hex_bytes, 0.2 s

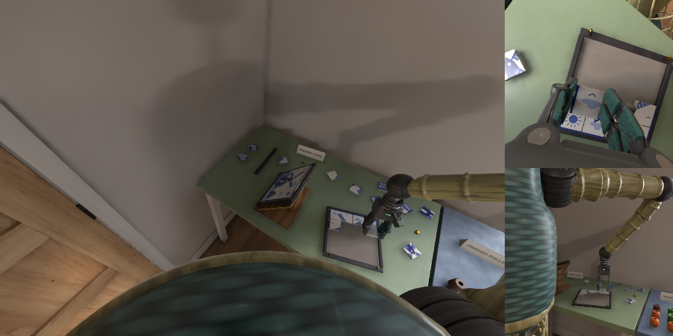R 489 813 346, -7 96 -25, -96 0 28, 49. Camera 884, 0 77 64, 100 0 0

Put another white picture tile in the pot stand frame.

7EA7F184E8007EC81D9CF
